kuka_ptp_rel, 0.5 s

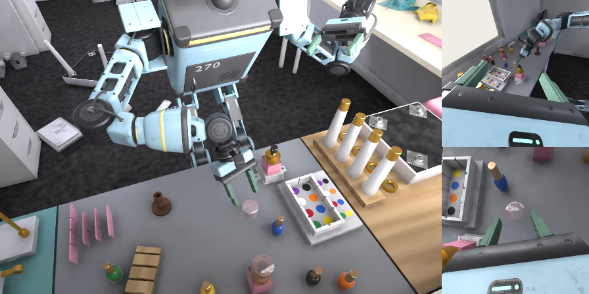R joints 112 37 -89 110 -131 71 64, 588 -110 70, 56 15 -82, 27 -96 0, 60. L joints 49 48 29 144 -76 76 -22, 376 236 325, 52 -82 -27, -84 -42 -34, 110. Torso joints 332. Base. Camera 951 -308 737, -62 22 -75, 35 94 -2

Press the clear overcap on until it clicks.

R: PTP_REL {A1 -2.94, A2 -2.83, A3 -0.83, A4 -6.75, A5 -2.37, A6 -3.94, A7 -1.89}
L: PTP_REL {A1 -0.01, A2 0.00, A3 0.05, A4 0.02, A5 0.02, A6 0.01, A7 0.01}
